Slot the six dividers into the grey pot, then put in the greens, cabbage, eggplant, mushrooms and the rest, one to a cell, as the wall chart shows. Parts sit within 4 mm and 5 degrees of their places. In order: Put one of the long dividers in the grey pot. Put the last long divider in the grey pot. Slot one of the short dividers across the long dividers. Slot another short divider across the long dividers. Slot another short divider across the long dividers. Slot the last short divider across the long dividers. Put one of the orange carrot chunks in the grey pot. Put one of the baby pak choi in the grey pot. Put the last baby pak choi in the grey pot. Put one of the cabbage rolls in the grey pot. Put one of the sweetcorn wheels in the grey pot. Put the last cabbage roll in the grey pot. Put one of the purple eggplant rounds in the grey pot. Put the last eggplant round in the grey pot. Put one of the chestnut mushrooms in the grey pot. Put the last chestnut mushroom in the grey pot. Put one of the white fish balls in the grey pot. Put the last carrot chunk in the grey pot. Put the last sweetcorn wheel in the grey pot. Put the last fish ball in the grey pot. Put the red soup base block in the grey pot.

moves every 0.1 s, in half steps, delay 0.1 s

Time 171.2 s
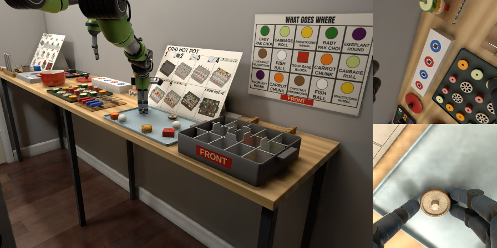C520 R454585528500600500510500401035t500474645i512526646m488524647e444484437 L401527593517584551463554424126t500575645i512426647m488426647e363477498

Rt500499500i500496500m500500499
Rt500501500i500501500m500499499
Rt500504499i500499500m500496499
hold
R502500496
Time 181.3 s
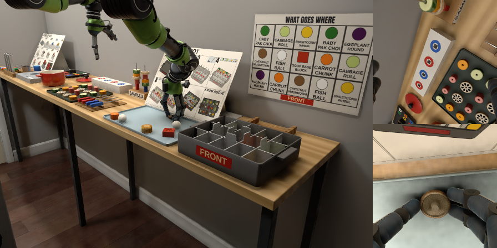C520 R485585508500600500572500430032t500474645i512523646m488523647e460484432 L401527593517584551463554424126t500575645i512426647m488426647e363477498

R513412464
R526410435
R536416410498498501500
R545432390498496501500
R551452377498494501500
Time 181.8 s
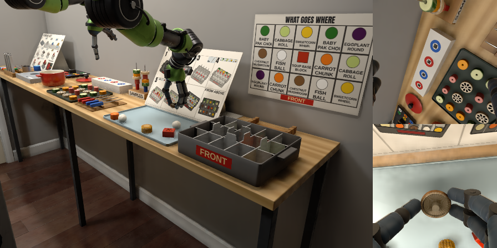C520 R488569501500600500572500430032t500475645i512524646m488524647e455490419 L401527593517584551463554424126t500575645i512426647m488426647e363477498

R554472370500494500500
R555486368500492500500
R554494366
R556498365497494499500
R556500365
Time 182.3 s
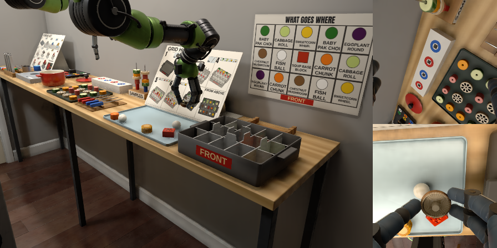C520 R499563477500600501575501434032t500475645i512524646m488524647e450493405 L401527593517584551463554424126t500575645i512426647m488426647e363477498

R556500365
R556500365498502501500
R554502363
R556500365500504500500
R556500365499506498500
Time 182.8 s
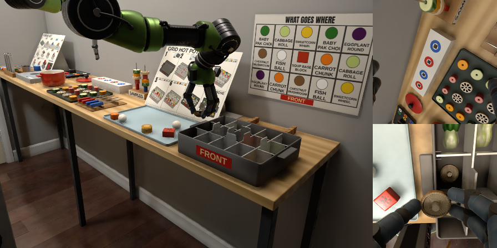C520 R510563451499600500575501434032t500475645i512524646m488524647e448494399 L401527593517584551463554424126t500575645i512426647m488426647e363477498

R556500365499506498500
R554502366497506499500
R546512385497506499500
R532530419
R518536454
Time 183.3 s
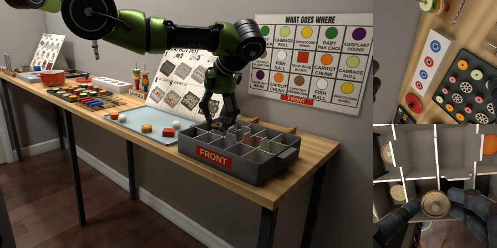C520 R521563425500600501573501431032t500475645i512524646m488524647e450494396 L401527593517584551463554424126t500575645i512426647m488426647e363477498

R508528479
hold
R500504496500500500500
hold
hold
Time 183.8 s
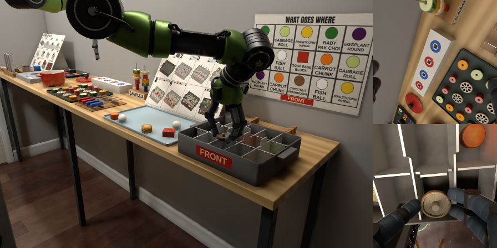C520 R523568419500600500572500430032t500475645i512524646m488524647e452494396 L401527593517584551463554424126t500575645i512426647m488426647e363477498

R498508501
R498514501t500503500
R498514501t500501500i500499500m500499500
Rt500499500i500501500m500501500
R497502499t500498500i500503500m500502500
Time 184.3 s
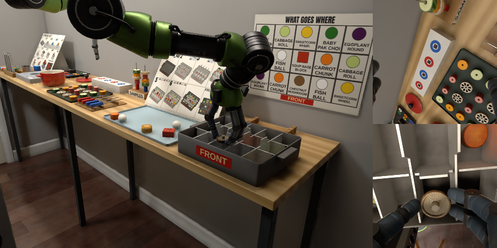C520 R523570419499600500572500430032t500475646i512524646m488524647e453494396 L401527593517584551463554424126t500575645i512426647m488426647e363477498

R497500499t500497500i500504500m500503500
hold
Ri500501500m500503500
Rm500502499
Rm500501499
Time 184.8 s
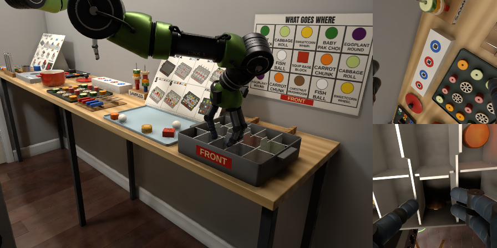C520 R523571420500600500572500430039t500471646i512527647m488527647e453494396 L401527593517584551463554424126t500575645i512426647m488426647e363477498

hold
hold
hold
hold
Rm500499500
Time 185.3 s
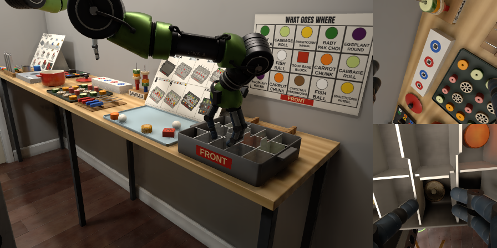C520 R523571420500600500572500430039t500471646i512527647m488528647e453494396 L401527593517584551463554424126t500575645i512426647m488426647e363477498

hold
hold
hold
hold
hold
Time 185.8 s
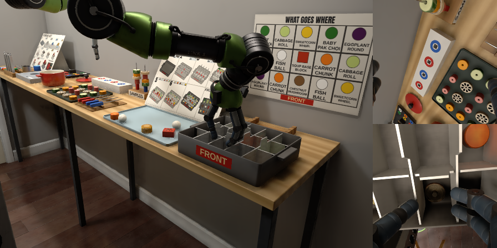C520 R523571420500600500572500430039t500471646i512527647m488527647e453494396 L401527593517584551463554424126t500575645i512426647m488426647e363477498

R491470505500498500500
R482444516500496500500t500498500i500502500m500502500
R452442544500490500500
R423460569500484500500i500502500m500502500
R398482591500478500500
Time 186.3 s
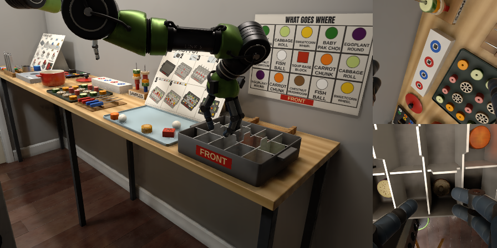C520 R519564423500600500574500433042t500470646i512529647m488529647e450494396 L401527593517584551463554424126t500575645i512426647m488426647e363477498

R388492600500476500500
R385496603500476500500
R383498604503476501500
R385498603503476501500
R385500603503476501500
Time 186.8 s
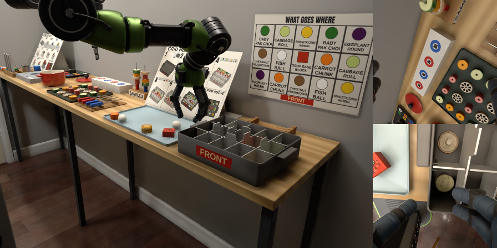C520 R498562443500600499584499445043t500469646i512529647m488529647e438495394 L401527593517584551463554424126t500575645i512426647m488426647e363477498

R385500603503476501500
R383500604503476501500
R383500604501476502500
R383498604501476502500
R384500606501478502500
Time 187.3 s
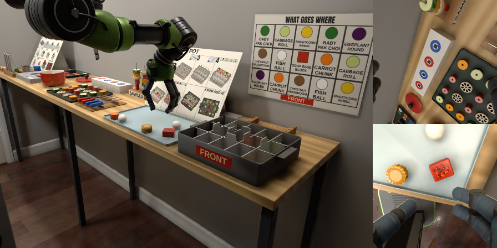C520 R475562464501600499592499460043t500469646i512529647m488529647e436495391 L401527593517584551463554424126t500575645i512426647m488426647e363477498

R385502603503478501500
R386512605504482502500
R387524602504484502500
R390540600502488503500
R396552594501492502500
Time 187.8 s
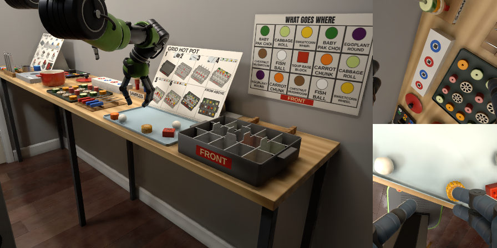C520 R453565484501600499596499472043t500469646i512529647m488529647e440495398 L401527593517584551463554424126t500575645i512426647m488426647e363477498

R411552581
R429544565503498501500
R455528542
hold
hold
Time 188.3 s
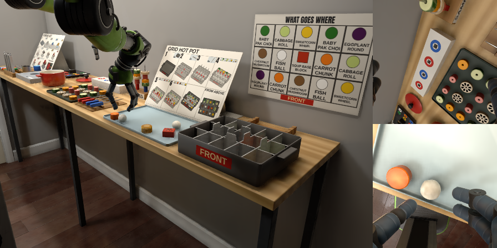C520 R438573498501600499597499475043t500469646i512529647m488529647e441493412 L401527593517584551463554424126t500575645i512426647m488426647e363477498

R497500499
hold
hold
R497520499
R497538499500498500500
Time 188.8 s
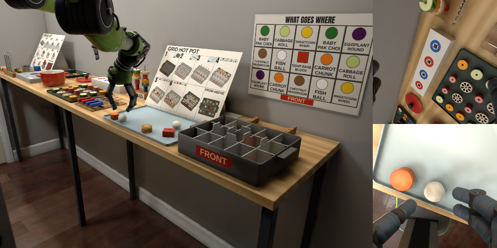C520 R438574499500600500597500475043t500469646i512529647m488529647e441493412 L401527593517584551463554424126t500575645i512426647m488426647e363477498

R496552498
R497550499t500505500i500496500m500496500
R499540498t500506500i500495500m500495500
R499524498t500506500i500495500m500495500
R499512498t500506500i500495500m500495500
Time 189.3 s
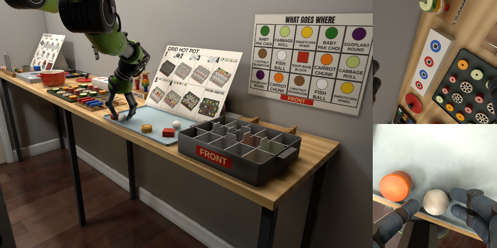C520 R437583499500600500597500476035t500474646i512526647m488526647e442492416 L401527593517584551463554424126t500575645i512426647m488426647e363477498

Rt500506500i500495500m500495500
Rt500506500i500495500m500495500
Rt500501499i500495500m500500499
Rt500503499i500499500m500498500
Rt500505498i500498499m500497499
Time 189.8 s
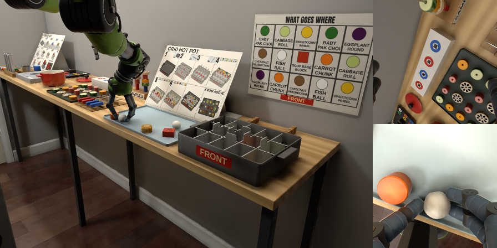C520 R437584499500600500597500476027t500478646i512521647m488523647e442492417 L401527593517584551463554424126t500575645i512426647m488426647e363477498

hold
R501494497
R501470497
R504440495500502500500
R520418479500506500500
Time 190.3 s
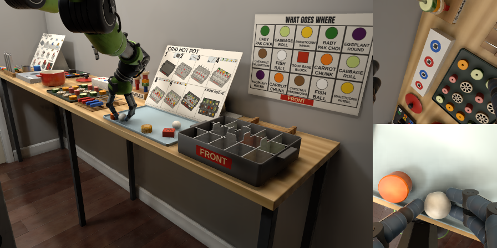C520 R437582499500600500597500476026t500479645i512522647m488523647e442492416 L401527593517584551463554424126t500575645i512426647m488426647e363477498

R540408459500512500500
R563412435500518500500
R579420423500526500500
R585442417500534500500
R583464421498542501500
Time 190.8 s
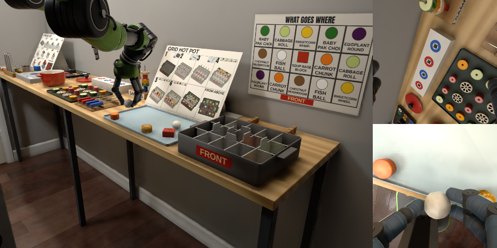C520 R447565490500600501594500466026t500479645i512522647m488523647e440494403 L401527593517584551463554424126t500575645i512426647m488426647e363477498

R578484424497548499500
R574494429499550498500
R571498433499550498500
R569498432499550498500
R570500434499550498500
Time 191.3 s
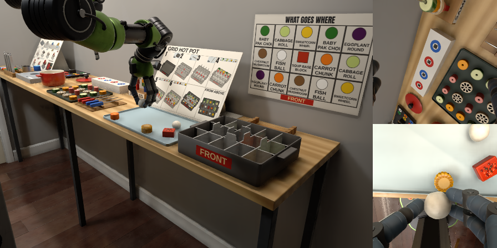C520 R463562474499600500576501435026t500479645i512522647m488523647e435495388 L401527593517584551463554424126t500575645i512426647m488426647e363477498

R569500432499552498500
R570500434501552497500
R569498432499550498500
R569498432500550500500
R570498431500550500500
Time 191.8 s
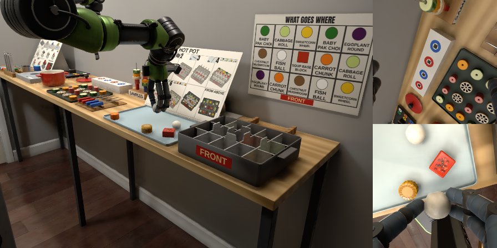C520 R476562463499600500552500415026t500479645i512522647m488523647e430494384 L401527593517584551463554424126t500575645i512426647m488426647e363477498

R570500431499550498500
R572500430499550498500
R574500429499550498500
R573500427499550498500
R574500426499552498500
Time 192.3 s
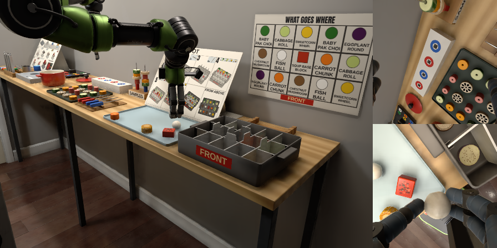C520 R490562449499600501521501402026t500479645i512522647m488523647e424493384 L401527593517584551463554424126t500575645i512426647m488426647e363477498

R574500426499552498500
R576498425499550498500
R577498427499550498500
R577498427499550498500
R577500427499550498500
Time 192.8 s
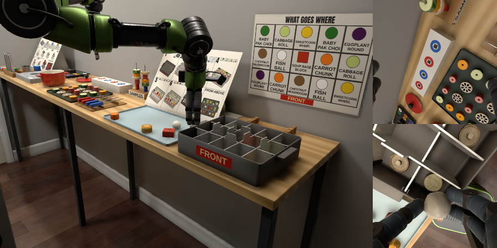C520 R505562435499600501486501401026t500479645i512522647m488523647e423493388 L401527593517584551463554424126t500575645i512426647m488426647e363477498

R577498427499550498500
R576498425499550498500
R576500425497550499500
R576498425497552499500
R574500426497550499500
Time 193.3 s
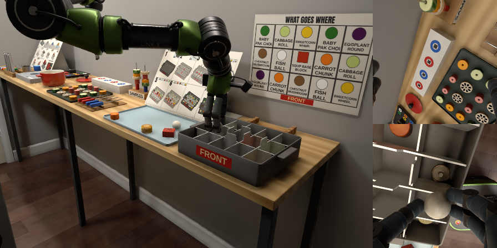C520 R521562421500600501453500412026t500479645i512522647m488523647e427494392 L401527593517584551463554424126t500575645i512426647m488426647e363477498

R572502430499548498500
R555520445499536498500
R535536465499524498500
R515536482500512500500
hold
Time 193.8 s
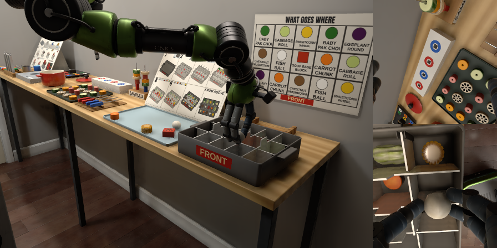C520 R532566410500600500432500427026t500479645i512522647m488523647e435495394 L401527593517584551463554424126t500575645i512426647m488426647e363477498

R501508497
hold
R499500498499500498500
R499498498
hold
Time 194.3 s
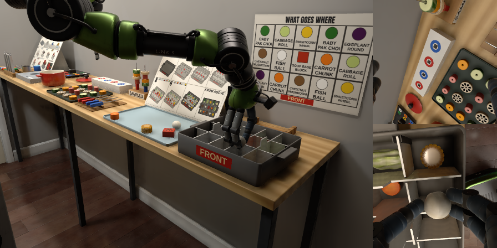C520 R533568409500600500431500428026t500479645i512522647m488523647e436495394 L401527593517584551463554424126t500575645i512426647m488426647e363477498

R500502500
R502512503
R505518504
R504520502
R500516500t500502500m500498500
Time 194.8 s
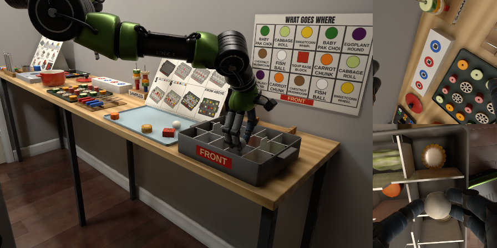C520 R533570410500600500430500428026t500479645i512522647m488523647e437495394 L401527593517584551463554424126t500575645i512426647m488426647e363477498

R499510498t500501500i500499500m500499500
Rt500498500i500502500m500502500
Rt500498500i500503500m500503500
hold
Rt500498500i500501500m500501500
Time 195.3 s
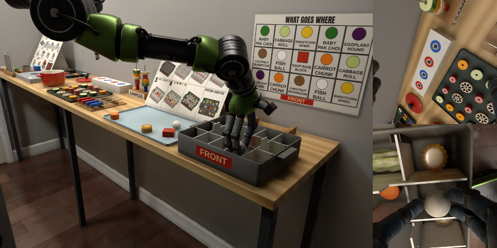C520 R533572410500600500431500428030t500477646i512524647m488525647e437495394 L401527593517584551463554424126t500575645i512426647m488426647e363477498

Rm500499500
hold
hold
Rt500499500
hold
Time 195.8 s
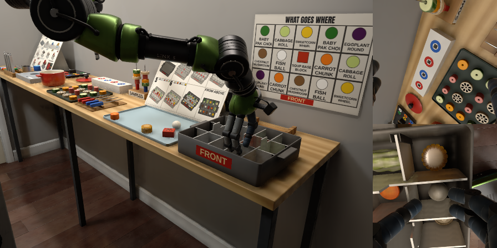C520 R534572410500600500431500428032t500475646i512524647m488525647e437495394 L401527593517584551463554424126t500575645i512426647m488426647e363477498

hold
R497500499
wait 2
R495468503500498500500
R487442510500494500500t500496500i500504500m500503500
R460436534500482500500t500494500i500506500m500505500
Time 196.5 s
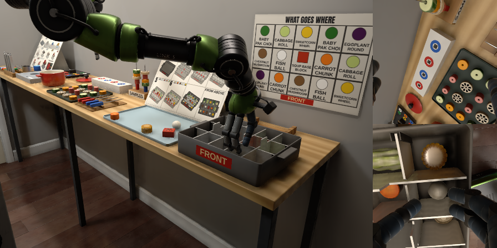C520 R533570411500600500431500428033t500475646i512524647m488525647e437495394 L401527593517584551463554424126t500575645i512426647m488426647e363477498

R429454560500468500500
R403476583501456502500
R393488594501452502500
R389494599501450502500
R389498599501448502500
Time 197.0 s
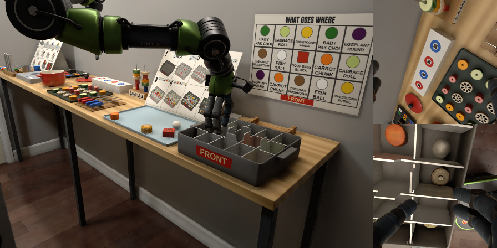C520 R519562424500600499450500414044t500469646i512530647m488529647e427494392 L401527593517584551463554424126t500575645i512426647m488426647e363477498

R390500600503448501500
R390500600503448501500
R388500600503448501500
R388500600501448502500
R389500599501448502500
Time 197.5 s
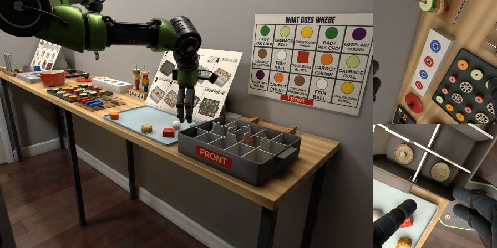C520 R497562444501600499483500402044t500469646i512530647m488529647e420493384 L401527593517584551463554424126t500575645i512426647m488426647e363477498

R389500599501448502500
R392500599503448501500
R391500598504448502500
R391500598502448503500
R391500598502448503500
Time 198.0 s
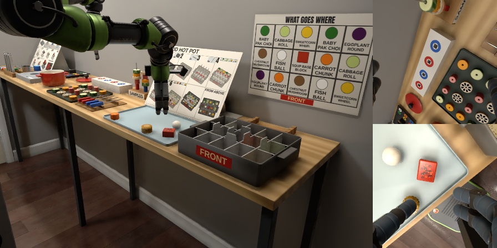C520 R476562463501600499518499402044t500469646i512530647m488529647e425493378 L401527593517584551463554424126t500575645i512426647m488426647e363477498

R392498599501448502500
R393500596501448502500
R391500598501450502500
R391502598501450502500
R391512598501454502500
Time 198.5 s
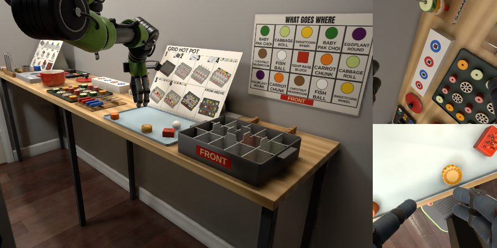C520 R455563482501600499550499414044t500469646i512530647m488529647e435494385 L401527593517584551463554424126t500575645i512426647m488426647e363477498

R394524598502460503500
R394540595502470503500
R399550592501478502500
R412550578501486502500
R430542562501490502500
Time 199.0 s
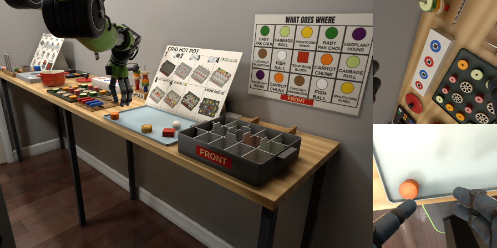C520 R434569501500600499569499428044t500469646i512530647m488529647e439494402 L401527593517584551463554424126t500575645i512426647m488426647e363477498

R456526539
hold
hold
hold
hold
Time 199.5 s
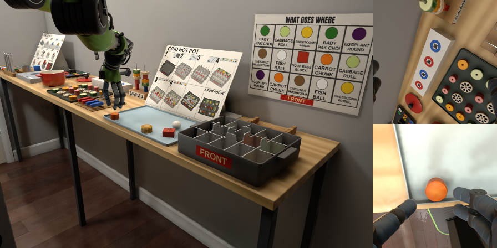C520 R427574508500600499572500430044t500469646i512530647m488529647e438493412 L401527593517584551463554424126t500575645i512426647m488426647e363477498

hold
hold
hold
R502500499
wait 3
R503518498
R505538497502498499500
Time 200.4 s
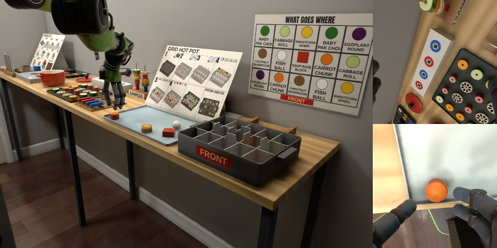C520 R427574508500600500572500430044t500469646i512530647m488529647e438493413 L401527593517584551463554424126t500575645i512426647m488426647e363477498

R505552497
R502550496t500505500i500495500m500495500
R501538497t500506500m500494500
R500524496i500495500m500494500
R499512498t500506500i500495500m500494500
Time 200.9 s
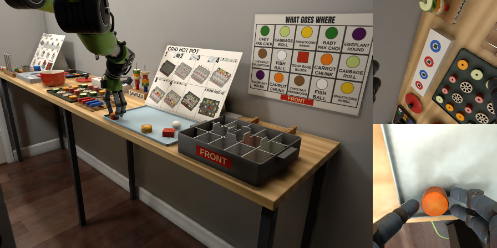C520 R428583508500600500572500431036t500473646i512526647m488525647e439492416 L401527593517584551463554424126t500575645i512426647m488426647e363477498

Rt500506500i500495500m500494500
Rt500506500i500495500m500494500
Rt500500499i500495500m500499500
Ri500498500m500499499
Rt500506498i500498499m500495498
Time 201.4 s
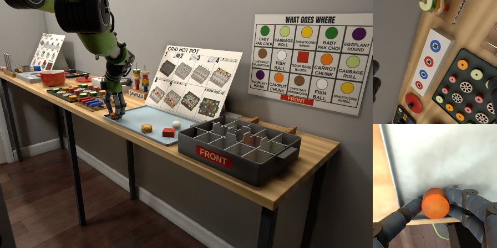C520 R428584508500600500572500431028t500476646i512521647m488522648e439492416 L401527593517584551463554424126t500575645i512426647m488426647e363477498

R501482497t500510498i500497499m500493498
R502452499t500508499i500498499m500494499
R513424487500502500500i500497499
R536408466500506500500m500493498
R559408440500512500500i500496499
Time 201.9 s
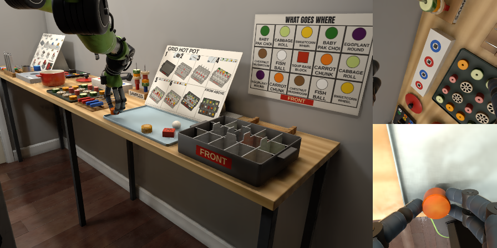C520 R429577507500600500572500430027t500478646i512521647m488522647e439493414 L401527593517584551463554424126t500575645i512426647m488426647e363477498

R580416420500518500500t500507498i500495499m500492498
R591434411500526500500
R596458408500536500500t500508497i500495498
R596478408499546498500
R594492409499550498500
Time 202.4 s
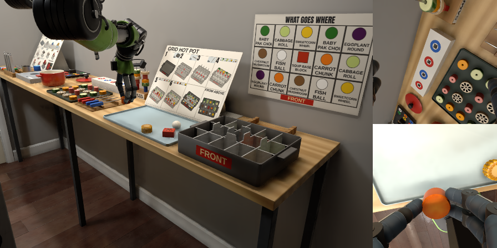C520 R445563492499600501560501420026t500478646i512521647m488522647e438495395 L401527593517584551463554424126t500575645i512426647m488426647e363477498

R593496410499552498500t500507498
R591498411499552498500
R591500411499554498500
R589500412499554498500
R590500414499554498500
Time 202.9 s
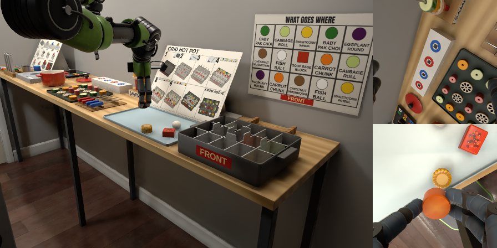C520 R463562475500600501528501404026t500478645i512521646m488522647e433494381 L401527593517584551463554424126t500575645i512426647m488426647e363477498

R589500415499552498500
R589502415499552498500
R587500416499554498500
R586502414499554498500
R587500416499554498500
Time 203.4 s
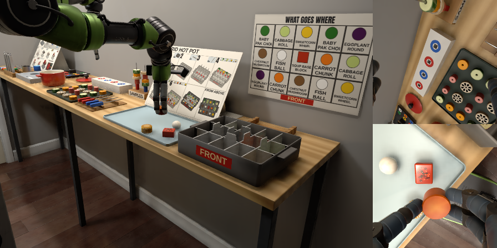C520 R480562459500600501493500400026t500478645i512521646m488522647e424492377 L401527593517584551463554424126t500575645i512426647m488426647e363477498

R587500416499552498500
R587500416499552498500
R587500416499554498500
R587500416499554498500
R587500416499554498500
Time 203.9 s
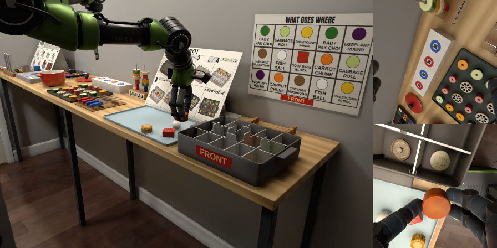C520 R497562443500600501458501409026t500478645i512521646m488522647e418492380 L401527593517584551463554424126t500575645i512426647m488426647e363477498

R587502416499552498500
R575512428497546499500
R555532448497532499500m500491497
R532540468497520499500
R514532484
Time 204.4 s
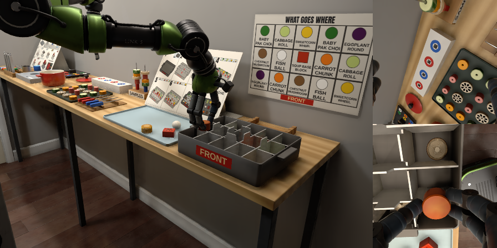C520 R512565429500600500433500426026t500478645i512521646m488522647e420493387 L401527593517584551463554424126t500575645i512426647m488426647e363477498

hold
hold
hold
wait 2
R501512497
R501522497
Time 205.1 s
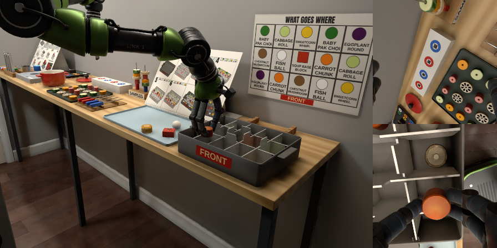C520 R513568428500600499431500428026t500478645i512521646m488522647e421493388 L401527593517584551463554424126t500575645i512426647m488426647e363477498

R502528499
R502526499t500505499i500496499m500494498
Rt500502500i500499500m500498500
R499508498t500499500i500501500m500501500
Rt500498500i500502500m500502500
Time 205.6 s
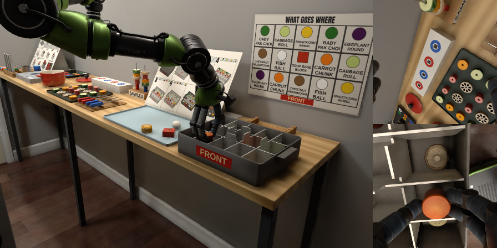C520 R514572428500600499431500428027t500478646i512521646m488522647e423493388 L401527593517584551463554424126t500575645i512426647m488426647e363477498

Rt500497500i500503500m500503500
hold
hold
hold
hold
